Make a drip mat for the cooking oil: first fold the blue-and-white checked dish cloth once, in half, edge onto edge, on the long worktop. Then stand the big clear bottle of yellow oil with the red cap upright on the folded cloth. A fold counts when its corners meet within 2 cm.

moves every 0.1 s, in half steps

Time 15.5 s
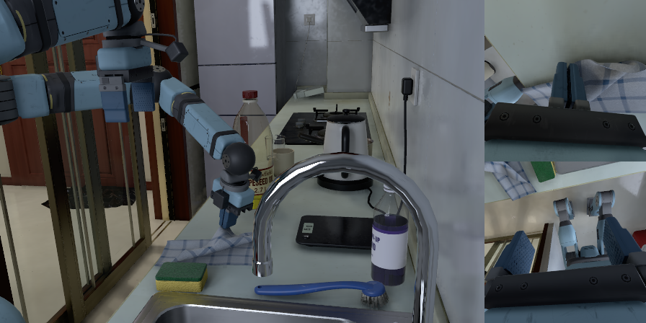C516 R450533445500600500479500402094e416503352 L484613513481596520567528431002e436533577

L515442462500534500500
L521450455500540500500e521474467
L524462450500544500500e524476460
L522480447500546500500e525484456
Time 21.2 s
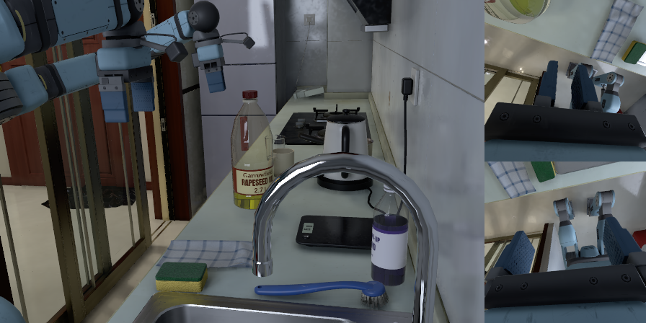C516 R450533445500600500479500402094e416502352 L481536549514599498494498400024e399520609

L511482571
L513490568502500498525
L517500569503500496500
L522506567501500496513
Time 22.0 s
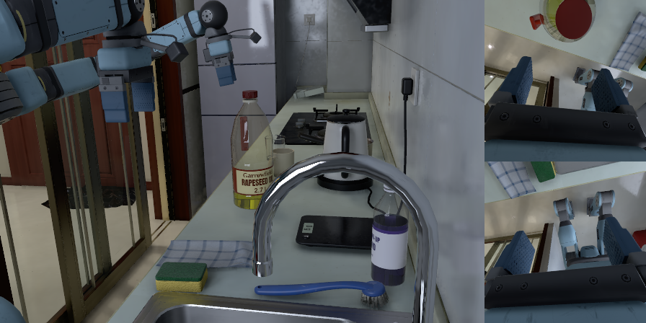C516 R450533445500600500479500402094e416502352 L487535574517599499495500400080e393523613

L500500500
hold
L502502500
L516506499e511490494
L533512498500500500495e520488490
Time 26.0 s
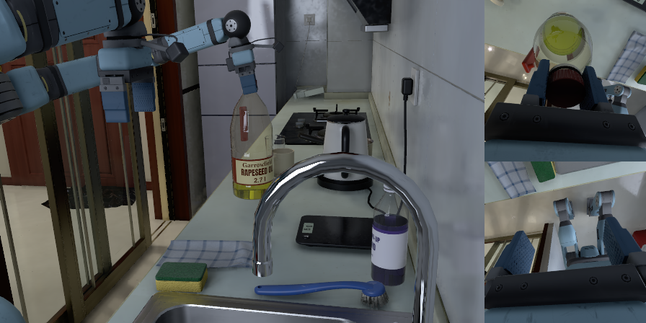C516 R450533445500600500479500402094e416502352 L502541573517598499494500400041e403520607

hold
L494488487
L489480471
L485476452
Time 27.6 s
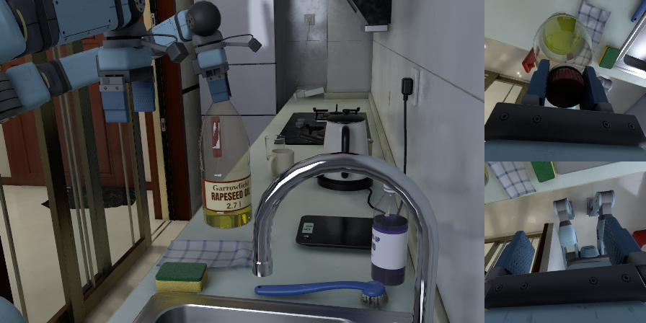C516 R450533445500600500479500402094e416502352 L484538514517598499494500400041e418512594

L472494413e537480458
L475496420e534484462
L477502428e532486461
L482514448e524494472
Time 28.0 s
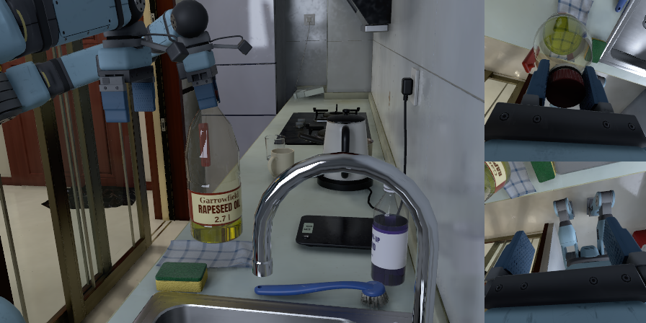C516 R450533445500600500479500402094e416502352 L479539498517598499494500400041e426508585

L488526469e516504483
L494528487e507506493
L498526498
L498518500
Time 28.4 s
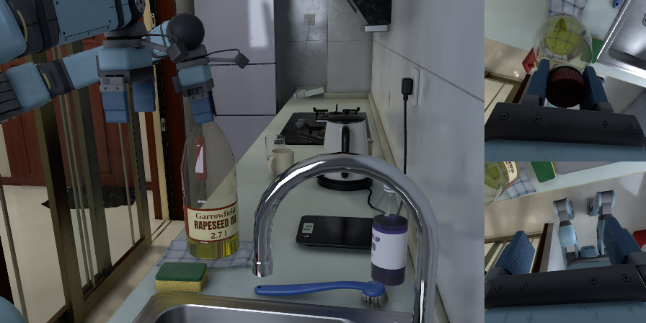C516 R450533445500600500479500402094e416502352 L477546492517598499494500400041e428510583

L498512500
hold
hold
L498494500
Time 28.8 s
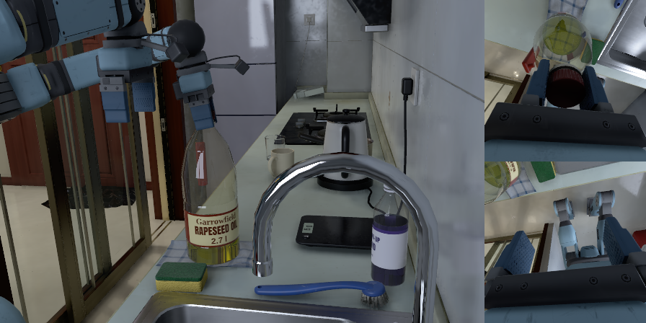C516 R450533445500600500479500402094e416502352 L477548492517598499494500400041e428511583

hold
hold
hold
L500496502
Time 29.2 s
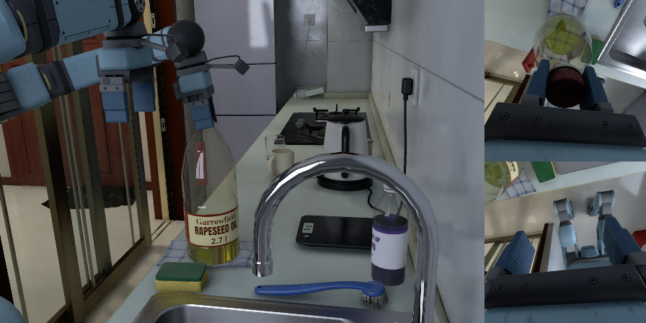C516 R450533445500600500479500402094e416502352 L477548492517598499494500400041e428511583

hold
hold
hold
L500498500500500500529
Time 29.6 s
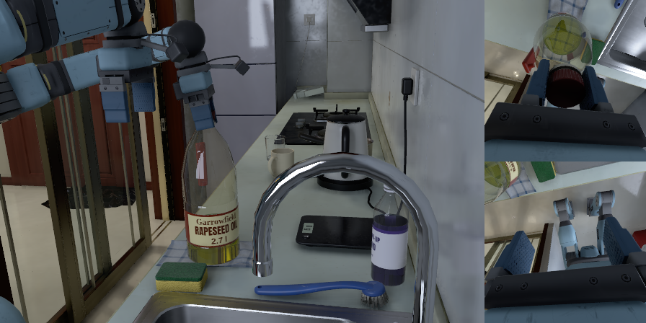C516 R450533445500600500479500402094e416502352 L477549492517598499494500400041e428511584

hold
L498498500
hold
L498494500
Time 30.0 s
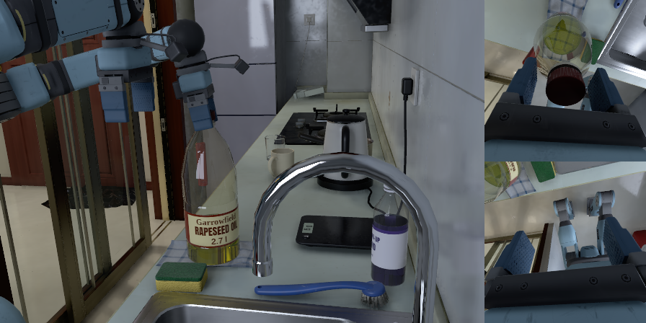C516 R450533445500600500479500402094e416502352 L477548492517598498494499400070e428511583

L494478501
L484458501500500500505
L469444502
L447444502e482474511
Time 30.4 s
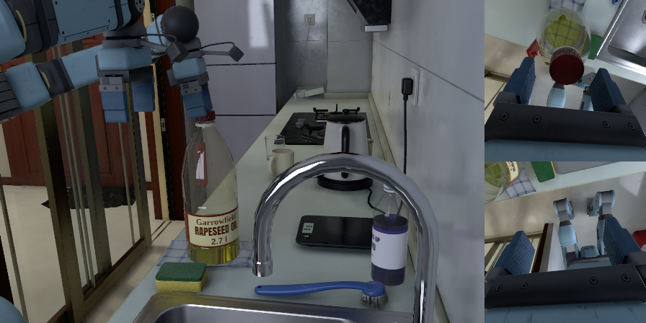C516 R450533445500600500479500402094e416502352 L474540492517598498494499400075e427508584

L426450504e474472517
L418460504
L422470505
L436480504
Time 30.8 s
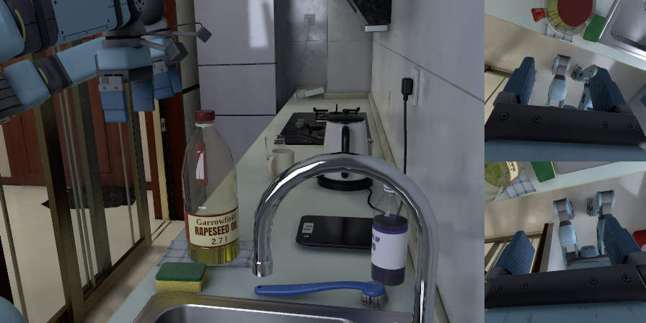C516 R450533445500600500479500402094e416502352 L459531493518598498494499400075e421504588

L455484503
L473492501
hold
L498500500
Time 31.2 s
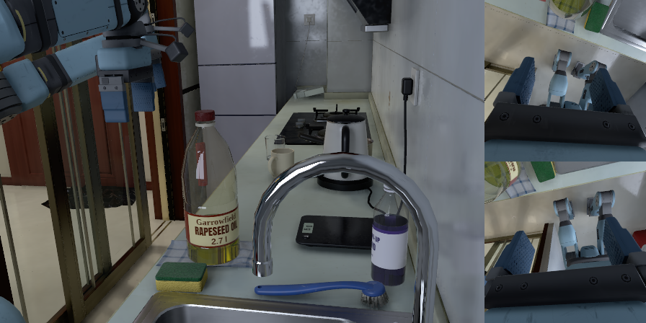C516 R450533445500600500479500402094e416502352 L450528493518598499494500400075e420503590

hold
hold
hold
hold
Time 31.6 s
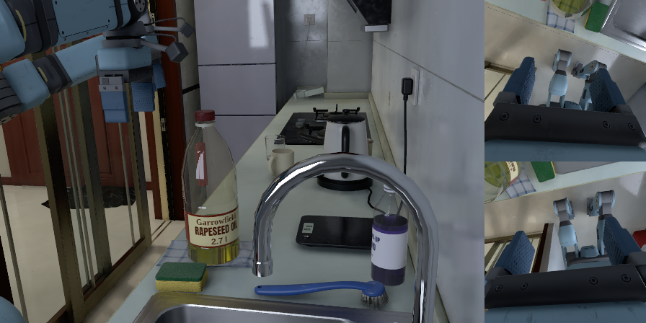C516 R450533445500600500479500402094e416502352 L450528493517598499494500400075e420503590

hold
hold
hold
hold
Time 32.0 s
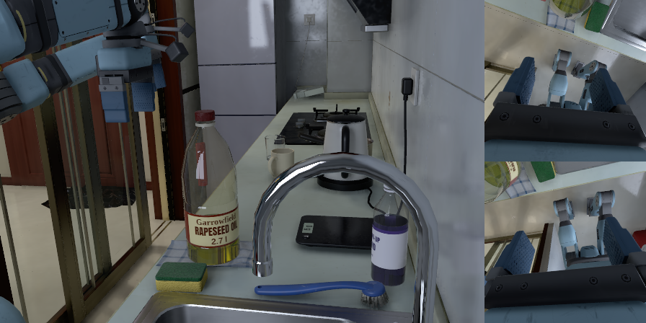C516 R450533445500600500479500402094e416502352 L450528493517598499494500400075e420503590

done
